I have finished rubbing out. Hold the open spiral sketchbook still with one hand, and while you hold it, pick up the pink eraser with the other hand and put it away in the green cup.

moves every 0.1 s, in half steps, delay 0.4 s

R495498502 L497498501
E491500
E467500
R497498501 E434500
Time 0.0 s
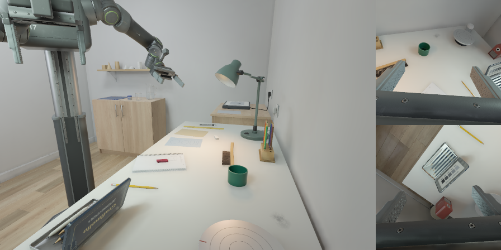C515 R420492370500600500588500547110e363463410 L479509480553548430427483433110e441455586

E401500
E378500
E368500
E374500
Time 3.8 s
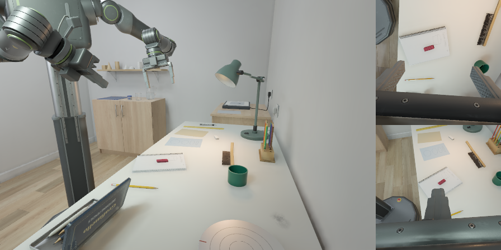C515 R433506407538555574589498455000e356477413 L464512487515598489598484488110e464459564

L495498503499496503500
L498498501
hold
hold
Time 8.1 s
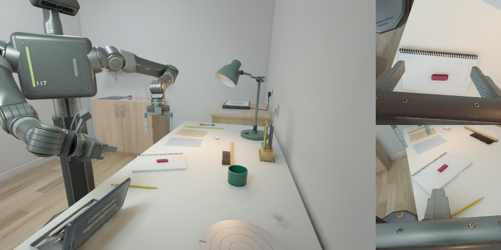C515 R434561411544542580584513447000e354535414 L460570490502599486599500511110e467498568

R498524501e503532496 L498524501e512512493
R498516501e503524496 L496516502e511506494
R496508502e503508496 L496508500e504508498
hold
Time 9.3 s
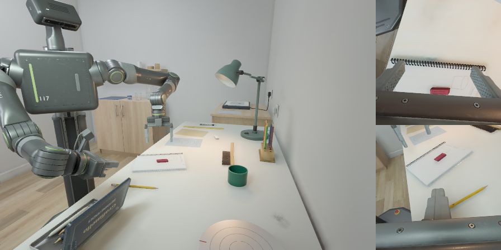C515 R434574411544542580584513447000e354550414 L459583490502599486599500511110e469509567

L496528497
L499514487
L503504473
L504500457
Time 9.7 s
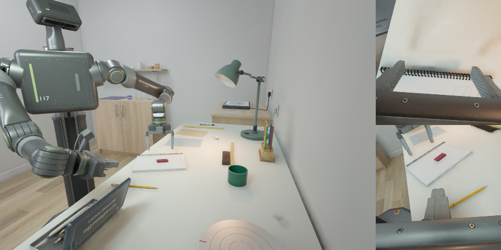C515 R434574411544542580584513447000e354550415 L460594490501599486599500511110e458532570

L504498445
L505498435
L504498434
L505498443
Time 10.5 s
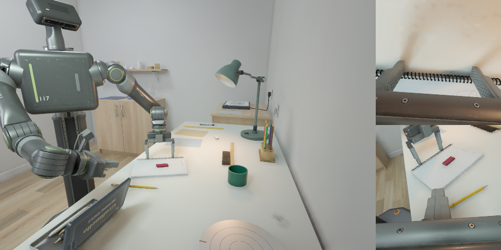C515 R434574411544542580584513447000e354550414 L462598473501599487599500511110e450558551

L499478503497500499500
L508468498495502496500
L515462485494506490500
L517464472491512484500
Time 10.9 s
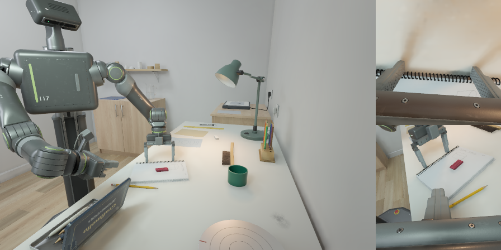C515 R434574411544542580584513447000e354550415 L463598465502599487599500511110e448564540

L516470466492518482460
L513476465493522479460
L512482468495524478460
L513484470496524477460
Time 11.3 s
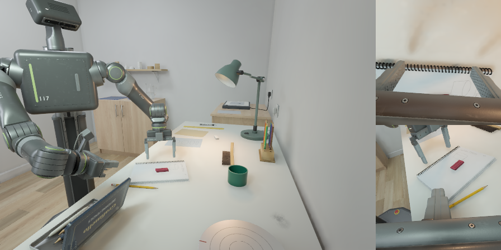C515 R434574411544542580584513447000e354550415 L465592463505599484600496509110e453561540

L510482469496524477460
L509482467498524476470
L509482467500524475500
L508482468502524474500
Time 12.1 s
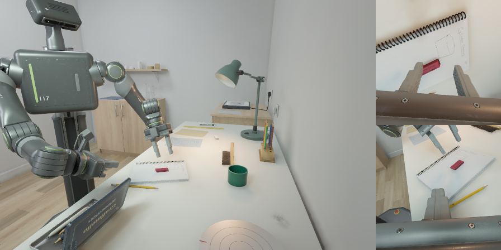C515 R434574411544542580584513447000e354550415 L472582447531591471589462474050e446570525

L499486478514520476500
L498488480517520477500
L496492484518520479500
L493494488522518481500
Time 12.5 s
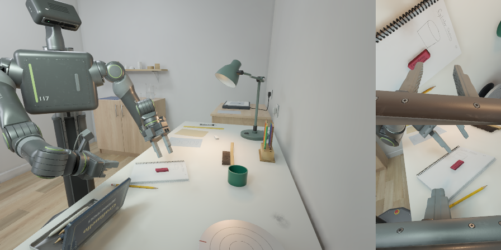C515 R434574411544542580584513447000e354550415 L473579442540586468576449459050e440574518

L493494492524518482500
L491496496525518484500
L489498497526516485500
L488498500527514487500
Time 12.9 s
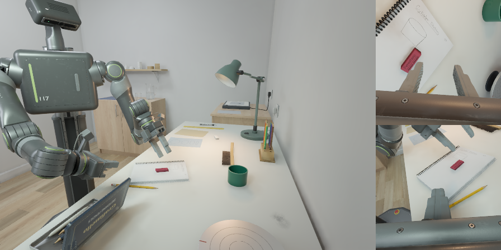C515 R434574411544542580584513447000e354550415 L473577437550582472559444442050e431578507

L488498502528514489500
L486500503529516491500
L485500506530516492500
L484500509531514494500
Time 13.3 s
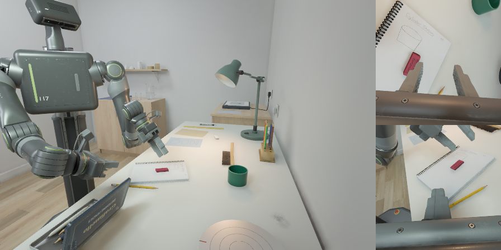C515 R434574411544542580584513447000e354550415 L471577436557580480543451424050e421580499

L484500509531512494500
L484500509530514497500
L484500509531514499500
L484502509529512498500
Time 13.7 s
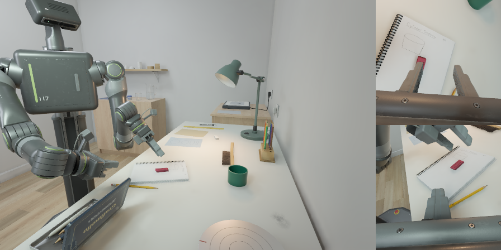C515 R434574411544542580584513447000e354550415 L469577436561579491530467411050e412581492

L487502509524510498500
L490500508513504499500
hold
L498498501500500500500
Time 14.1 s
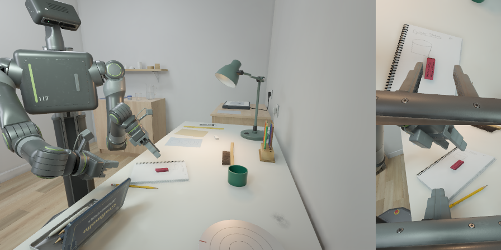C515 R434574411544542580584513447000e354550415 L466577438562578504520489403050e405580487

hold
R499500503
R507512517498500496500 L501504502
R517524532499498494500 L501508502
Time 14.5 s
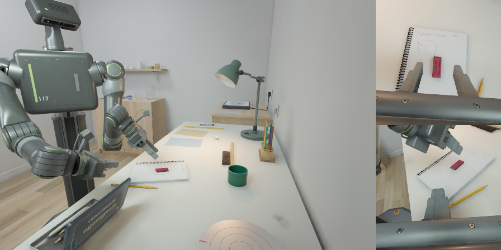C515 R434574411544542580584513447000e354550415 L464578439563577510515500401050e401579485

R525538541500498491500 L502512504500502500500
R527546545498500488500 L501516502
R524548539495500487500 L503516501499502498500
R521546530496500489500 L504514503
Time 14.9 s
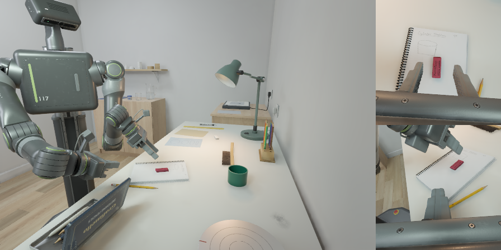C515 R435576412544542579584512447000e354550416 L464578439563577510515500401050e402579486

R514540522498500492500 L502514504
R507536512 L501514502502502499500
R504526507499500498500 L501512502
R497518504 L501510502
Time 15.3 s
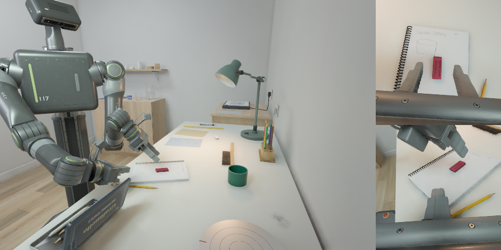C515 R441585421547539579585504448000e357550420 L465582439564577509514500401050e401580488

R494508501 L500504500
hold
hold
hold
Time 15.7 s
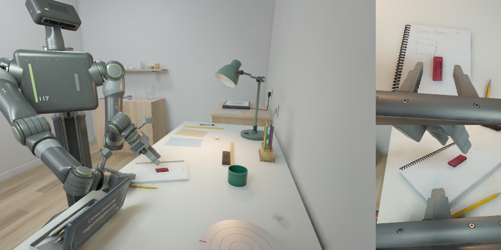C515 R444594424548538579586501448000e361543417 L466585440564576509513500401050e401581490

hold
L500498500
hold
hold
hold
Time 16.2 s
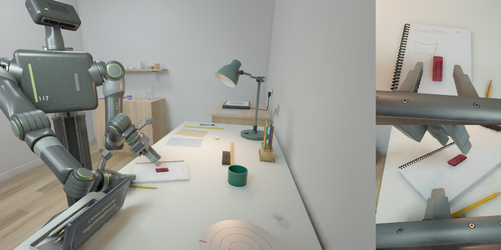C515 R444594424548537579585500448000e363540415 L466586440564576509513500401050e401581491

L503512501
L507526501
L508530502
L505528502
L501522502
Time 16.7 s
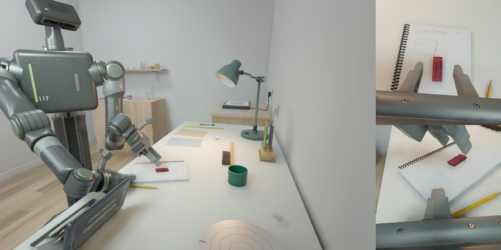C515 R444594424548537579586500448000e363539415 L467586440564576509513500401050e402581491

L500516500
hold
hold
L498498501498500501460
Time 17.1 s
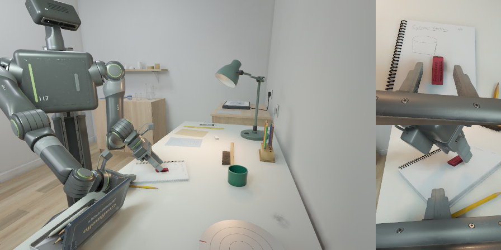C515 R444594424548537579586500448000e363539415 L468592440564576509513500401050e403582494

L498500501498500501460
L498500501500500500460
L498498501502500499460
L497498499500500500470
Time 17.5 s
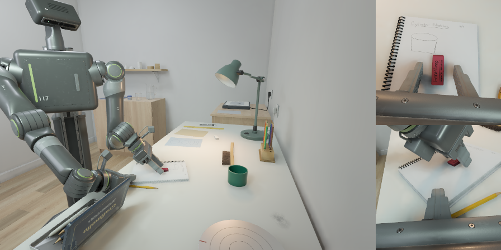C515 R444594424548537579585500448000e363539415 L469595440564576509513500401050e402582495

L497498499
hold
hold
hold
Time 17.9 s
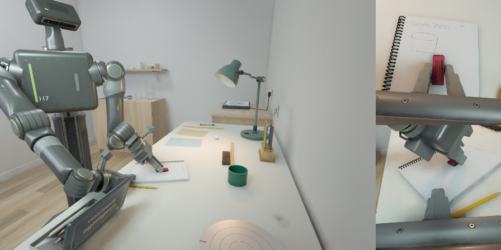C515 R444594424548537579585500448000e363539415 L469595440564577509513500401018e403582495

hold
L502482495
L505464488
L512454473498502501500
L520452457495504503500
L532452441490504508500
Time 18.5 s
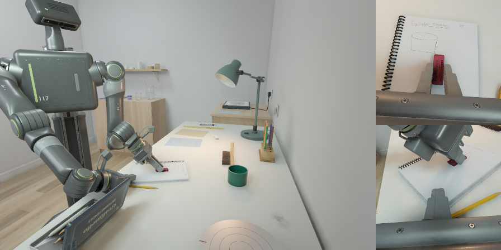C515 R444594424548537579585500448000e363539415 L469593439564577508513500401017e403582494

L543456433488502511500
L554460432489498513500
L562464434487492514500
L567468440485488515500
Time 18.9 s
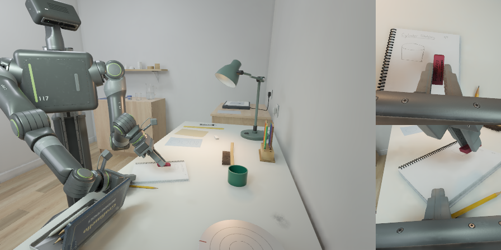C515 R444594424548537579585500448000e363539415 L472585432562578505511497401017e410580488

L574472448486486517500
L580476458485482518500
L583478468483476519500
L581482481482474517500
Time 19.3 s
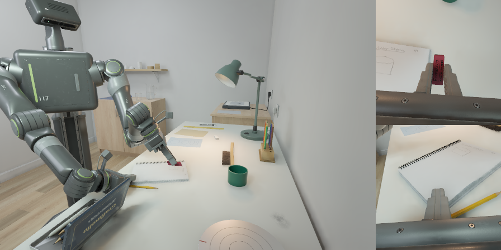C515 R444594424548537580586500448000e363539415 L485576417554584500516490402017e432570477

L575486491484474516500
L571490500484474516500
L567490506483474514500
L561492512482474512500
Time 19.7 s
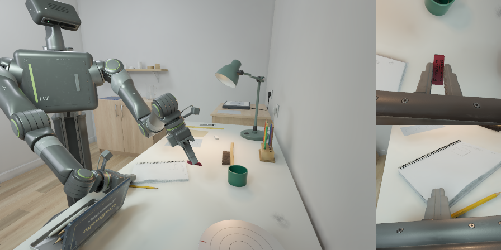C515 R444594424548537580586500448000e363539415 L506571408540591497536481409017e456551471

L557494516483474514500
L555496520483474514500
L551498522482474512500
L547498522482474512500
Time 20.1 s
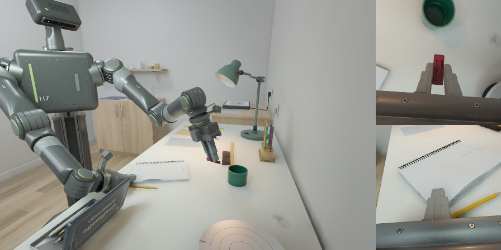C515 R444594424548537580586500448000e363539415 L521569409530595492556476421017e467540472

L544500526482474512500
L540502526482474512500
L537504525483476511500
L531510524488482507500
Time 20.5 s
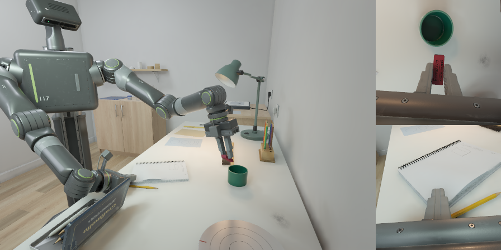C515 R444594424548537580586500448000e363539415 L533569414522596485574473438017e473532476

L522514520491490505500
L509510513
L500500504500498500500
hold
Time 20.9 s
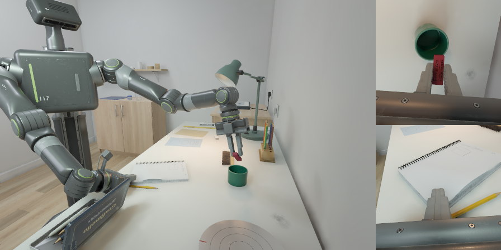C515 R444594424548537580586500448000e363539415 L541570418517596477585474454017e477528479

hold
hold
hold
hold
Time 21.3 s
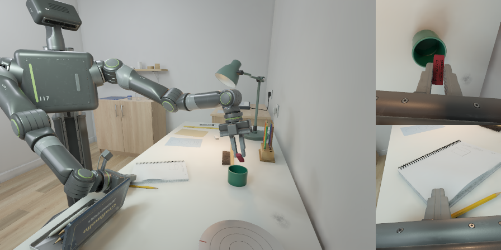C515 R444594424548537580586500448000e363539415 L544572421517595475587474457017e478527481

hold
L495498503
hold
L496498502
hold
L497506499
L499522498498500501500
L499538498
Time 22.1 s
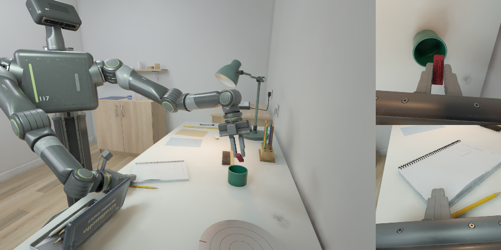C515 R444594424548537580586500448000e363539415 L543572421517595475587474457017e478527481

L498546501
L496548502499500498500
L496542502
L496534502
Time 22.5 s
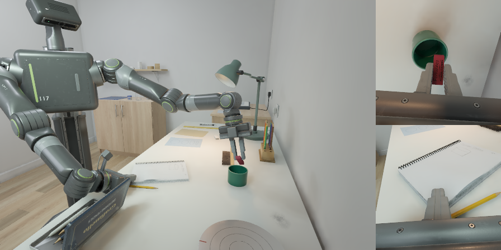C515 R444594424548537580586500448000e363539415 L544576420516595475587474458017e478527480

L496526500
L494516501500500500512
hold
hold
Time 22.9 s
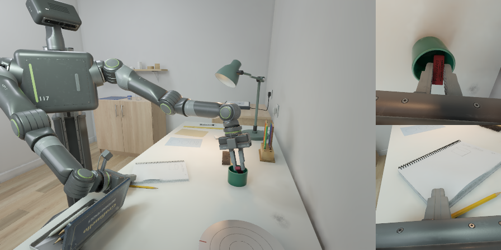C515 R444594424548537580586500448000e363539415 L544587420517595474587473458017e476530478

L496496502
hold
hold
hold
